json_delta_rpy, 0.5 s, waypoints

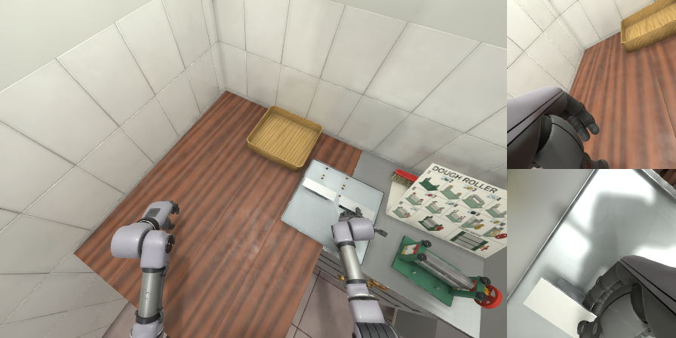R 455 -460 60, 78 -48 -40, -35 21 -91, 13, tips 15 32 124, 22 60 126, 5 60 125, -11 40 66, -27 38 59. L 390 291 218, 0 0 -100, -100 0 0, 33, tips 15 -23 124, 23 -71 126, 5 -71 126, -11 -40 66, -27 -37 59. Base. Head 0 63. Camera 223 0 939, 45 0 -89, 0 -100 0

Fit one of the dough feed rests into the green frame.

{"right": {"position": {"x": -0.4, "y": -0.9, "z": -0.9}, "rotation": {"roll": 0.6, "pitch": 0.0, "yaw": 0.3}, "grip": 0.00, "thumb": {"thumb_x": 0.1, "thumb_y": 7.2, "thumb_z": 0.0}, "index": {"index_x": -0.6, "index_y": -2.4, "index_z": -0.5}, "middle": {"middle_x": 0.0, "middle_y": -7.7, "middle_z": -0.7}, "ring": {"ring_x": 0.0, "ring_y": 0.0, "ring_z": 0.1}, "little": {"little_x": -0.1, "little_y": 0.0, "little_z": -0.5}}, "left": {"position": {"x": 0.6, "y": -0.3, "z": -0.9}, "thumb": {"thumb_x": -0.1, "thumb_y": -0.1, "thumb_z": 0.0}, "index": {"index_x": 0.5, "index_y": -0.5, "index_z": 0.0}, "middle": {"middle_x": 0.0, "middle_y": -0.4, "middle_z": -0.6}, "ring": {"ring_x": -0.3, "ring_y": -0.6, "ring_z": -0.7}, "little": {"little_x": -0.4, "little_y": -0.4, "little_z": -0.4}}, "base": {"forward": 0.0, "left": -0.1, "turn_left": 0.0}}
